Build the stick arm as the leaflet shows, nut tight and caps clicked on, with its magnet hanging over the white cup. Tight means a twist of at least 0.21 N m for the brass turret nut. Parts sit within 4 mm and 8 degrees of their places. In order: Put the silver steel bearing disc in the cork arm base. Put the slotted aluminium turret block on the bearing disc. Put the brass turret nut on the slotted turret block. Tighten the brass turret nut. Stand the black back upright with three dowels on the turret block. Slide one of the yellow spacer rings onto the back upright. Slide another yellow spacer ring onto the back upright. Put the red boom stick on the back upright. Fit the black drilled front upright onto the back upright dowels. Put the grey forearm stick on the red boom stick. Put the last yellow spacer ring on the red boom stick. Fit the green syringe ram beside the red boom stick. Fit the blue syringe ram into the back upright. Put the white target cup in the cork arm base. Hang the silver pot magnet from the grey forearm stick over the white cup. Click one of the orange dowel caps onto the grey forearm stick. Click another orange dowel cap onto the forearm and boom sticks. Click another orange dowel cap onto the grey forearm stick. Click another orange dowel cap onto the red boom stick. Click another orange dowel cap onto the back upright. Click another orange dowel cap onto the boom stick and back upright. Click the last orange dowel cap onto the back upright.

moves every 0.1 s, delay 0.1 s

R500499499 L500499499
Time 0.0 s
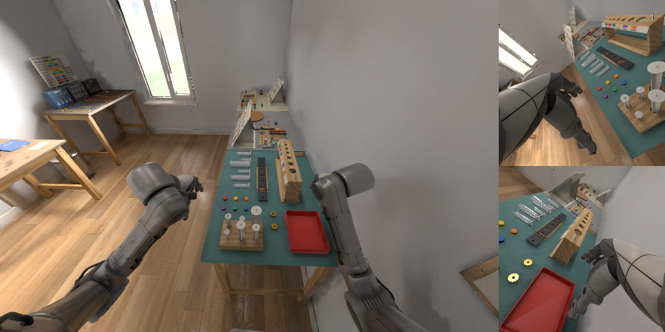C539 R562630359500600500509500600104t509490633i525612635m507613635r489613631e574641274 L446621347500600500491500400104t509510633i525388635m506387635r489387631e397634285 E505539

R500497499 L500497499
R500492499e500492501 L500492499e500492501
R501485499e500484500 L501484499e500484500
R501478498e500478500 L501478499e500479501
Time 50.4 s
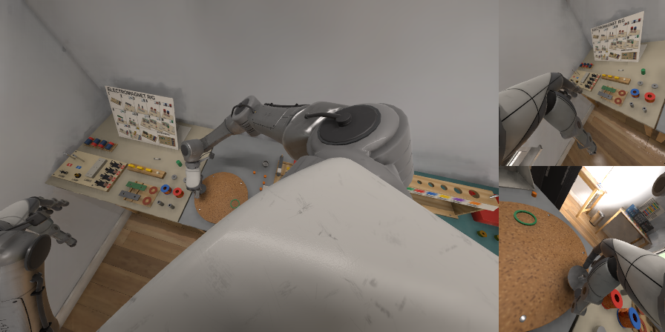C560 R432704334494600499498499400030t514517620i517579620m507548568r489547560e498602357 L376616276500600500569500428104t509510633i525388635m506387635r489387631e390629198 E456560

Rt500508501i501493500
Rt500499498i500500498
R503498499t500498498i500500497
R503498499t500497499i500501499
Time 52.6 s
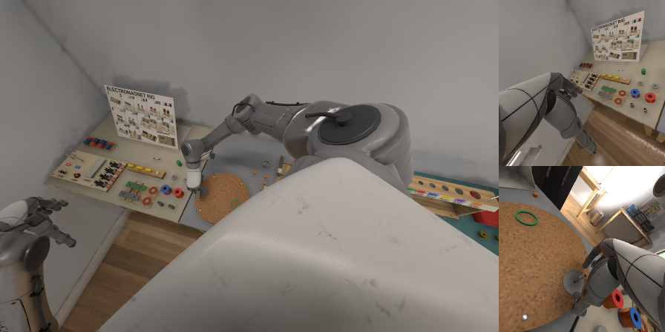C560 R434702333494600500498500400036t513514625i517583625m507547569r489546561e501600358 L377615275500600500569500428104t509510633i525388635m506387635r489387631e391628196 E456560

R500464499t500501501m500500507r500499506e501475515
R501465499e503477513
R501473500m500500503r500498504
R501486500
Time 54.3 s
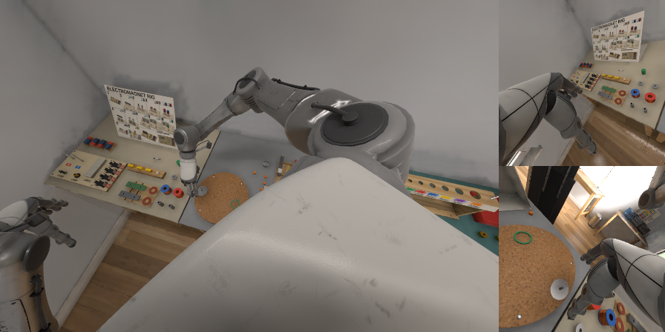C560 R434683333495600499498499400103t509490633i525608636m507612635r489543571e503586366 L377615275500600500569500428104t509510633i525388635m506387635r489387631e391628196 E456560

R510476501499496504500
R522466504498495508500t501505501i500502499m500496500
R536464507496495513500t501509501i500498499m500492500
R546467509495495517500t502511500i500495499m500489500
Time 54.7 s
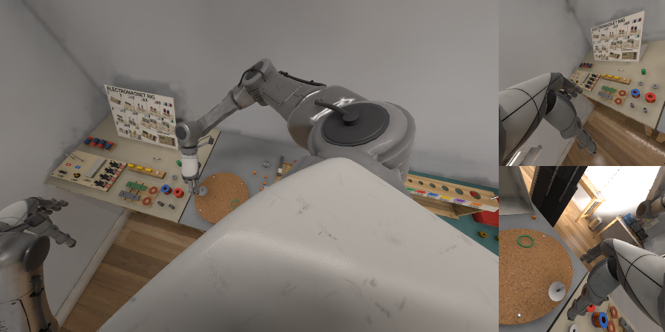C560 R438675334488599498503498400102t509491633i525607636m507612635r489543571e511581371 L377616275500600500569500428104t509510633i525388635m506387635r489387631e392628196 E456560

R551470510495495518500t502510500i500494499m500489500
R551473509494495518500t502509500i501493499m500489500
R549475509494495518500t502510500i500492500m500489500
R550477509494496518500t502511500i500490500m500489500
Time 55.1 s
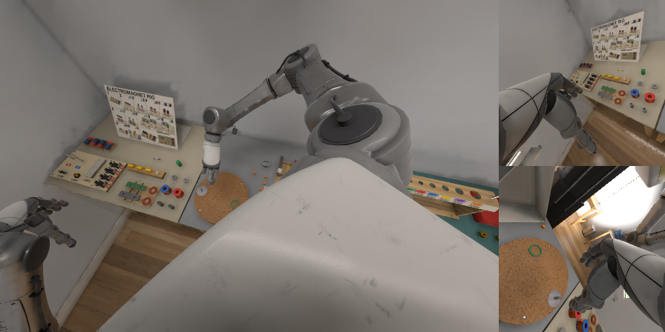C560 R457661337464593489511493401079t511504634i525600636m507598635r489543571e542574374 L377615275500600500569500428104t509510633i525388635m506387635r489387631e391628196 E456560

R552478508495496517500t502511500i500489500m500489500
R554479507498495516500t501509500i500489500m500494500
R554481505501495514500t500503500i500495500m500495500
R554483503504495511500t500502500i500496500m500496500
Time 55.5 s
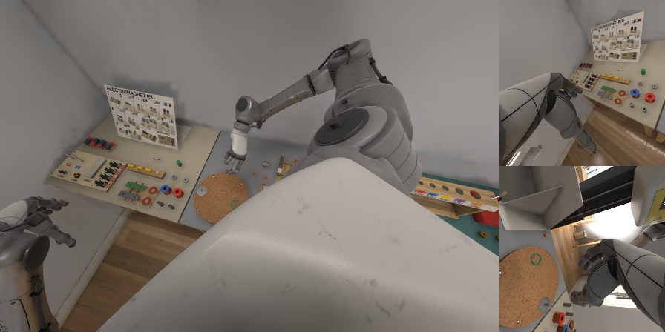C560 R478651341443580482520492402053t513517634i526587636m507585635r489543571e571568368 L376615275500600500569500428104t509510633i525388635m506387635r489387631e391628196 E456560

R555484501507495509500t500499500i500499500m500499500
R555485500510494507500t500507499i500495499m500497499r500500499
R555487498513494505500t500501500i500498500m500499500r500500501
R555489496515495503500t500505500i500497500m500497500r500501500
